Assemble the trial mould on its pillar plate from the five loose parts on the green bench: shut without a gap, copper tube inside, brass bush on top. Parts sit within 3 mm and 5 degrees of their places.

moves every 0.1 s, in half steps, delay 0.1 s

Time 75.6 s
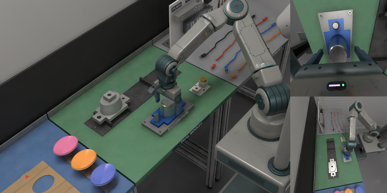C543 R502804562500600500426500567105e575717606

R431432504482500516460e501520514
R409440507477500519470
R396450507475500523500
R392458508475500523500
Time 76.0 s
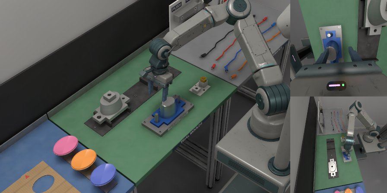C543 R486789563488598486426500567061e573723609

R390466509475500523500
R387472508476500525500
R385478509476500525500
R387486508475500523500
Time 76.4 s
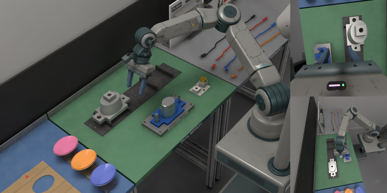C543 R463782565472591469425500567061e562734610

R394502508477500522500
R407516509478500521500
R439524505486502515500
R471528501494502509500
